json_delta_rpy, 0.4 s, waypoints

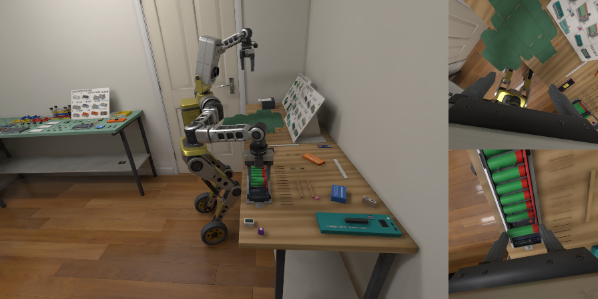R 122 -666 77, 0 0 -100, 94 -35 0, 64. L 357 80 408, 0 0 -100, 21 -98 0, 110. Base. Camera -164 -1367 612, 18 87 -46, 96 -25 -9

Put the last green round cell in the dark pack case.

{"right": {"position": {"x": -2.5, "y": 0.6, "z": -8.2}, "rotation": {"roll": 0.2, "pitch": 0.1, "yaw": 0.0}, "grip": 0.49}, "left": {"position": {"x": 0.3, "y": -0.1, "z": 0.0}}}
